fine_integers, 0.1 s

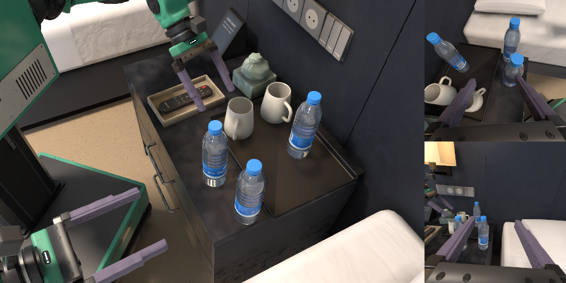R 473 -157 329, 64 76 -10, 76 -65 -3, 80. L 456 211 227, 59 -30 -75, -46 -89 -1, 80. Camera 633 -335 789, -20 59 -79, 95 32 0
47250,-15666,32925,-18020,-8058,-16155,8000,45638,21128,22659,27142,-6683,10284,8000

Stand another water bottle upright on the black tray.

47248,-15666,32889,-18029,-8055,-16162,8000,42354,18669,22745,26873,-7222,10062,8000
